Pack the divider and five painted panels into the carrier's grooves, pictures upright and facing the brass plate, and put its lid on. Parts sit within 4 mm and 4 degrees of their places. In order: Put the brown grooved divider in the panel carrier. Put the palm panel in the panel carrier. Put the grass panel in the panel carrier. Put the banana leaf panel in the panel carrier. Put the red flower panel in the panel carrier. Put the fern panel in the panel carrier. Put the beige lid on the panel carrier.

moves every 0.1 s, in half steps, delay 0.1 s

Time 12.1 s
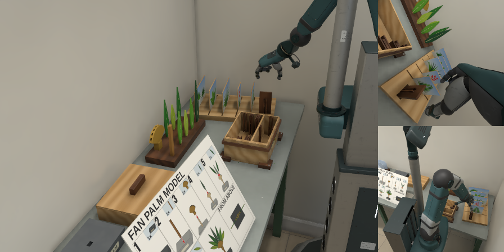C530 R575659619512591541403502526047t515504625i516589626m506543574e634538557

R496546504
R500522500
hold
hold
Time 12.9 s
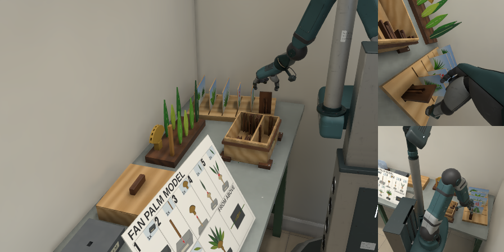C530 R573671621512590541403501526047t515504625i516589626m506543574e625544566

R500538500
R500534498
R500520498502500502500
hold
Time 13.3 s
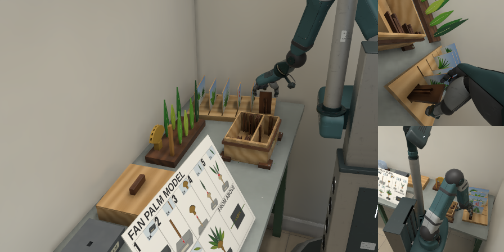C530 R573678621511590542403500526047t515504625i516589626m506543574e621548570

R500500500500500500500
R500500500t500504500i500497500
hold
Rt500504500
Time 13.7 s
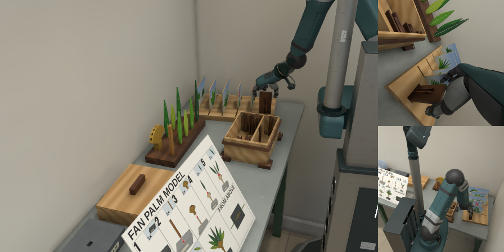C530 R573678621511590542403500526045t515506625i516588626m506543574e620548571

Rt500504500i500497500
hold
Rt500503500i500497500
Rt500503500i500497500
Rt500503500i500497500
Rt500503500i500497500
Rt500503500i500496500
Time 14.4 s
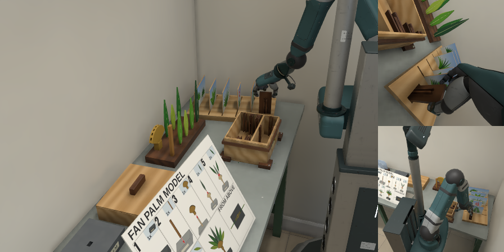C530 R573678621511590542403500526035t515512625i516582626m506543574e620548571

Rt500503500
Rt500504500i499495500
Rt500499500i499495500
Rt500504499i500495499m500500499
